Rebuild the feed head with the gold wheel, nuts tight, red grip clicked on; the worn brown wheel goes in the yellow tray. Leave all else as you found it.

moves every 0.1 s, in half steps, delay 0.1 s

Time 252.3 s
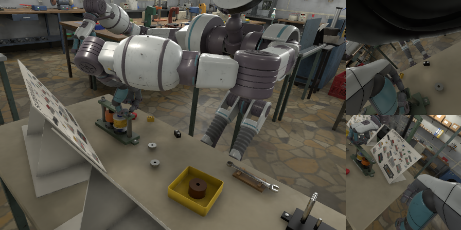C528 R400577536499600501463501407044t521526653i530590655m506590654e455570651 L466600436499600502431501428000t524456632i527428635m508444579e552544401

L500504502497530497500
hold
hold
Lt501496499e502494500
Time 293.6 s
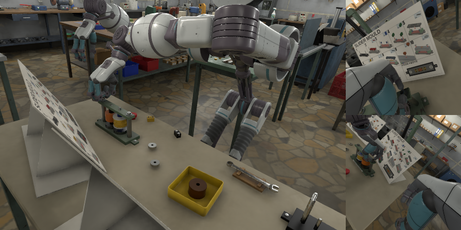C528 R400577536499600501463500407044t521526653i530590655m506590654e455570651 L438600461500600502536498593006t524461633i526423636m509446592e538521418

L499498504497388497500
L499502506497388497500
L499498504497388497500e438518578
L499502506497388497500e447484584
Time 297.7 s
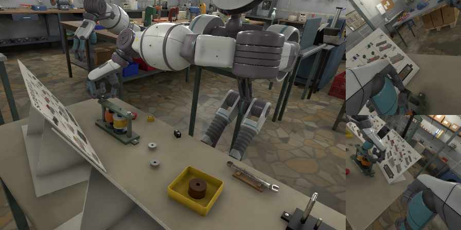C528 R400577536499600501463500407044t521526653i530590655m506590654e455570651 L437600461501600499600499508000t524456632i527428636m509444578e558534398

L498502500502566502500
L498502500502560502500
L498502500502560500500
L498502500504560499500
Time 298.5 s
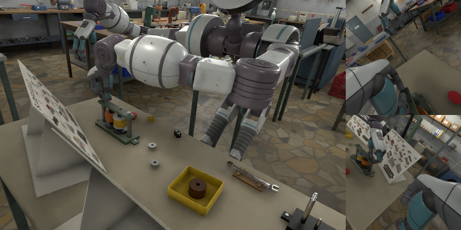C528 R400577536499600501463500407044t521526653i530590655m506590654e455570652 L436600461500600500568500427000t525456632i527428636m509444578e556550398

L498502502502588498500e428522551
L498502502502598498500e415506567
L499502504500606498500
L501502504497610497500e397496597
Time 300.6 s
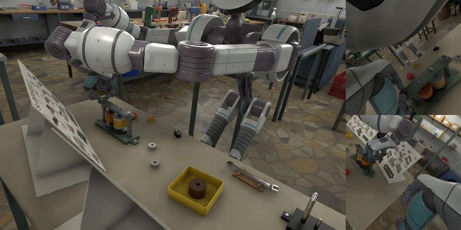C528 R400577536499600501463500407044t521526653i530590655m506590654e455570651 L437600463500600501422501438005t524460632i526424636m509444578e520548434

L500500500500490500500e505490493
L500500498498450500500m500500507e530490458
L499500496498410500500m499500507
L501500494500392502500m499500507
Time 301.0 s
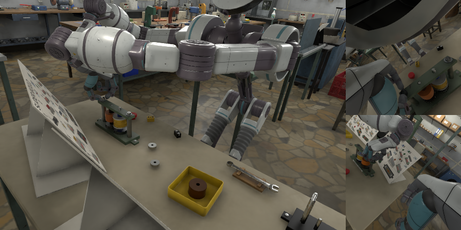C528 R400577536499600501463500407044t521526653i530590655m506590654e455571651 L436600463501600499439499421006t524460633i526423636m509445586e525547426

L500500492502390502500e590512400
L501498494505392503500e595494405
L502498498503394503500m500500501
L504498499503400503500e590468428
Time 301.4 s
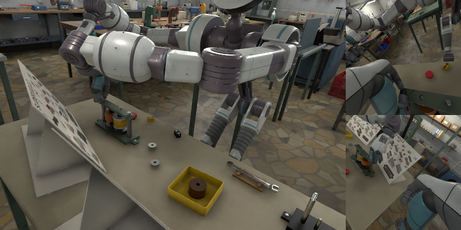C528 R400577535499600501463500407044t521526653i530590655m506590654e455570652 L436600461502600498513498401005t524460633i526423636m508445592e543545407

L503498497503408505500
Re500498502 L503500497503416505500e565434463
L502500500503426503500
L502498500501432504500
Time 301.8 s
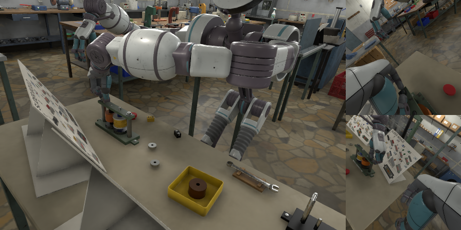C528 R400577535499600501463500407044t521526653i530590655m506590654e455570652 L437601461502600499571498430005t524460633i526423636m508446592e556532400

L502500500501436504500e523398513
L504500501500440502500
L504500501500442502500
L502498500498442502500e500436527
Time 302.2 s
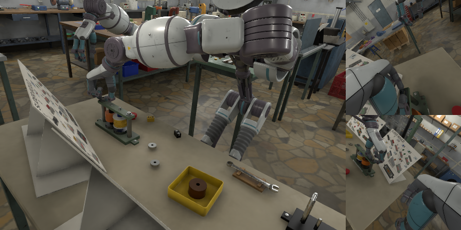C528 R400577536499600501463500407044t521526653i530590655m506590654e455570652 L437601461501600501595499469005t524460633i526423636m508446592e559511405

L502500500498440500500e496484509
L502500500498438500500e487526497
L500500500498434502500e480544494
L500500500498428502500e466556502
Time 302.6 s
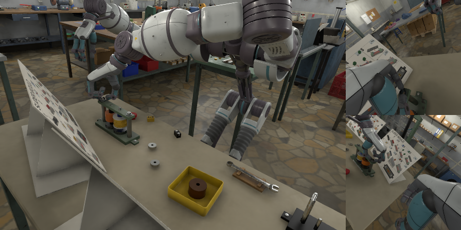C528 R400577536499600501463500407044t521526653i530590655m506590654e455570652 L438600461501600501599499513005t524460633i526423636m508446592e557514405

L500500502498416500500
L503500503498404498500
L501498506496396499500e420480573
L501500506496390499500
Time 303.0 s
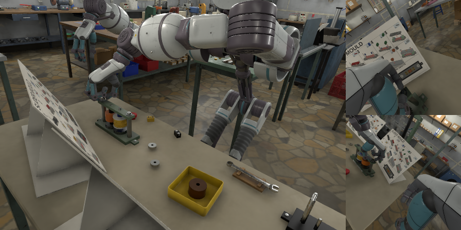C528 R400577535499600501463501407044t521526653i530590655m506590654e455570652 L438600461500600502578498563005t524460633i526423636m508446592e549517409

L499500506496386499500e411530576
L499500504495386497500e412582563
L499502504497388497500
L499502504499388496500e430554571
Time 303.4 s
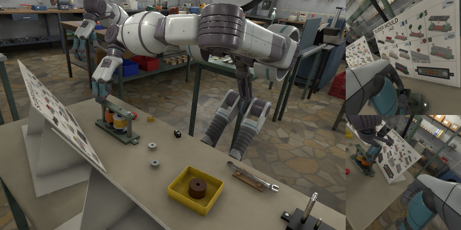C528 R400577536499600501463500407044t521526653i530590655m506590654e455570652 L438600462499600502497498600005t524460633i526423636m508446592e528529426

L499500506497388497500e439502584
L499498506497394495500e452470585
L499494504497422497500e468466565
L500498502500452498500e482484537
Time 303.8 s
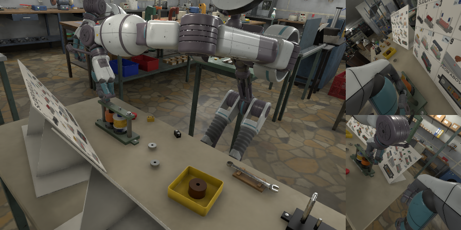C528 R400577535499600501463500407044t521526653i530590655m506590654e455570651 L438600462499600501433499574005t524460633i526423636m508446592e520528438

L500502500502468498500e491472533
L500502500502470498500e489428562
L498498502500468498500e488412585
L498494502500468500500e492424584
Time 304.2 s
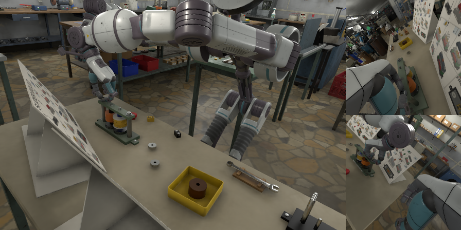C528 R400577535499600501463501407044t521526653i530590655m506590654e455570651 L438601463501600500412500548005t524460633i526423636m508446592e516514453

L498496500500480502500e494456555
hold
L501500496
hold
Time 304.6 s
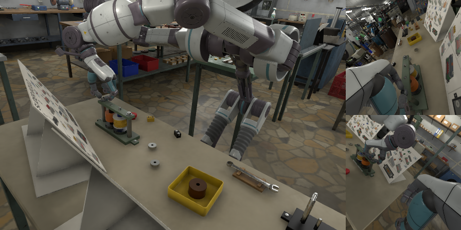C528 R400577536499600501463500407044t521526653i530590655m506590654e455570652 L437600463500600500407500537005t524460633i526423636m508446592e515509460

Lt500499500i500502499
Lt500496500i501505499
Lt500495500i501505500
Li501505500
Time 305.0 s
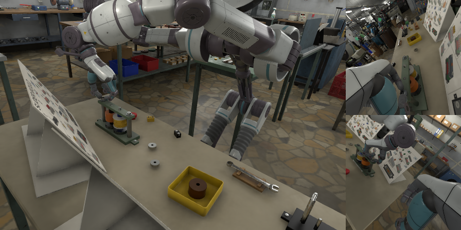C528 R400577536499600501463500407044t521526653i530590655m506590654e455570652 L438600463500600501407500537003t524459633i527425635m508446592e516508459

Lt500501500i499500500
Lt500499499i500502499m500500499
Lt501497498i501504498m501500496
Lt501495497i501505497
Lm500500496
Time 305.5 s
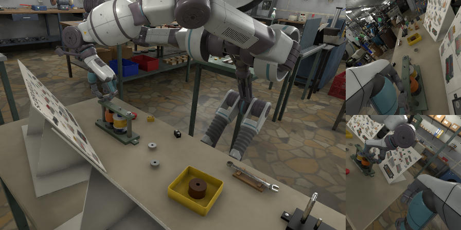C528 R400577536499600501463500407044t521526653i530590655m506590654e455570652 L438600463500600501407500537000t524457633i527428635m508445591e516508459

L498500500t501494498i501506497m500500496
L498500500500502500500t500495499m500500496
L500502500500532498500m500500496e509504477
L502502498500572498500m500500496e524514435
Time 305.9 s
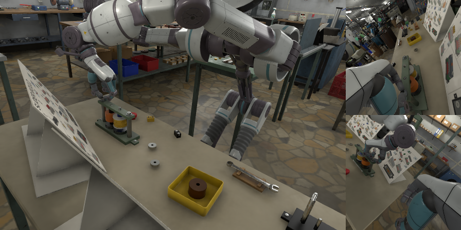C528 R400577535499600501463500407044t521526653i530590655m506590654e455570652 L438600463500600501407500538000t525456632i527428635m509445585e516508459

L503504497502600500500m500500496e534526404
L502504498502610502500e542542388
L502502498500612502500m500499497e549560380
L500502498500612502500e554584377
